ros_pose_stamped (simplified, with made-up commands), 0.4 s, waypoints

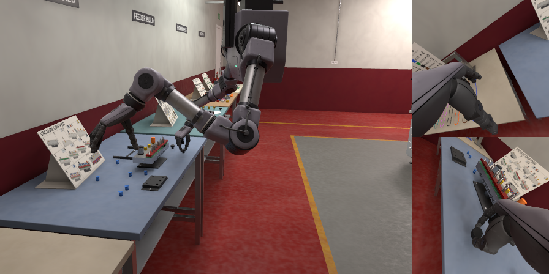R 268 -609 42, 0 0 -100, 82 57 0, 10, tips 15 29 124, 22 63 125, 5 45 63, -12 42 56, -28 40 51. L 498 375 335, 0 0 -100, -100 0 0, 96, tips 15 12 123, 26 -105 124, 5 -106 125, -16 -106 122, -40 -102 103. Base. Camera 327 1388 615, -10 -97 -24, -100 10 1
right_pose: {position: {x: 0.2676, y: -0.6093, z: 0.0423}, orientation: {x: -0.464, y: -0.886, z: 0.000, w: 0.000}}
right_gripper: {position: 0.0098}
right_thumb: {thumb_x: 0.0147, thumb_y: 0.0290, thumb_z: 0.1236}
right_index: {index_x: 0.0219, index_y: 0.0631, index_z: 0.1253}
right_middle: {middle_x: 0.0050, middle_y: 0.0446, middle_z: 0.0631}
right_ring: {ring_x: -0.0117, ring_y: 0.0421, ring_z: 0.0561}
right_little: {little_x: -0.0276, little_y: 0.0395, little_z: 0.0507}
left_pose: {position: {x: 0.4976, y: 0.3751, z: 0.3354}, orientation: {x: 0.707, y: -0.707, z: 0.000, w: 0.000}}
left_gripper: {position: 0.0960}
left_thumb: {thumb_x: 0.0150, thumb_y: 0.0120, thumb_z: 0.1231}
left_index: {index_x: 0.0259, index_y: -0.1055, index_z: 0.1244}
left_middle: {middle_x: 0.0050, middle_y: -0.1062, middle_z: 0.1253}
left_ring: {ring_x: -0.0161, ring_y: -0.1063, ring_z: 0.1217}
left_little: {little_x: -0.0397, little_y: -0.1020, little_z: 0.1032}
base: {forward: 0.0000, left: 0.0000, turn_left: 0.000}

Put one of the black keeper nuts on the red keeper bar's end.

right_pose: {position: {x: 0.3382, y: -0.5047, z: 0.1126}, orientation: {x: -0.357, y: -0.934, z: 0.000, w: -0.002}}
right_gripper: {position: 0.0000}
right_thumb: {thumb_x: 0.0178, thumb_y: 0.0441, thumb_z: 0.1190}
right_index: {index_x: 0.0209, index_y: 0.0478, index_z: 0.1197}
right_middle: {middle_x: 0.0050, middle_y: 0.0446, middle_z: 0.0630}
right_ring: {ring_x: -0.0115, ring_y: 0.0414, ring_z: 0.0565}
right_little: {little_x: -0.0274, little_y: 0.0396, little_z: 0.0506}
left_pose: {position: {x: 0.4977, y: 0.3752, z: 0.3355}, orientation: {x: 0.707, y: -0.707, z: 0.000, w: 0.000}}
left_index: {index_x: 0.0259, index_y: -0.1054, index_z: 0.1244}
base: {forward: -0.0001, left: 0.0000, turn_left: 0.000}
